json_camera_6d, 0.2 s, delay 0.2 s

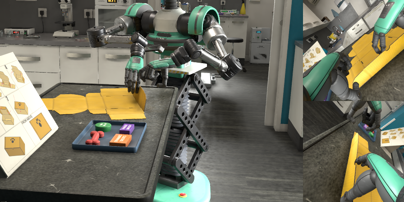R -65 -58 1974, -10 96 24, -5 24 -97, 96, tips 16 -13 123, 20 103 125, 4 106 125, -13 107 122, -28 104 102. L -4 -63 1803, -33 91 23, 94 33 7, 29, tips 16 -16 107, 16 -77 108, 6 -43 75, -10 -40 66, -22 -39 60. Base. Camera 484, 2 -97 -25
{"right": {"position": [-0.065, -0.058, 1.974], "rotation": [0.994, 0.108, -0.023, -0.049, 0.239, -0.970], "gripper": 0.096, "thumb": [0.016, -0.013, 0.123], "index": [0.020, 0.103, 0.125], "middle": [0.004, 0.106, 0.125], "ring": [-0.013, 0.107, 0.122], "little": [-0.028, 0.104, 0.102]}, "left": {"position": [-0.004, -0.063, 1.803], "rotation": [0.011, -0.239, 0.971, 0.942, 0.328, 0.070], "gripper": 0.029, "thumb": [0.016, -0.016, 0.107], "index": [0.016, -0.077, 0.108], "middle": [0.006, -0.043, 0.075], "ring": [-0.010, -0.040, 0.066], "little": [-0.022, -0.039, 0.060]}, "base": [0.000, 0.000, 0.000]}

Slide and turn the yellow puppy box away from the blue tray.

{"right": {"position": [-0.094, -0.071, 2.023], "rotation": [0.968, 0.041, 0.246, 0.229, 0.241, -0.943], "gripper": 0.096, "thumb": [0.015, -0.013, 0.123], "index": [0.021, 0.107, 0.123], "middle": [0.004, 0.106, 0.125], "ring": [-0.013, 0.107, 0.122], "little": [-0.028, 0.104, 0.102]}, "left": {"position": [-0.005, -0.078, 1.864], "rotation": [-0.015, -0.245, 0.969, 0.947, 0.309, 0.092], "gripper": 0.029, "thumb": [0.015, -0.016, 0.106], "index": [0.016, -0.077, 0.108], "middle": [0.006, -0.044, 0.074], "ring": [-0.010, -0.041, 0.066], "little": [-0.021, -0.039, 0.060]}, "base": [0.000, 0.000, 0.000]}
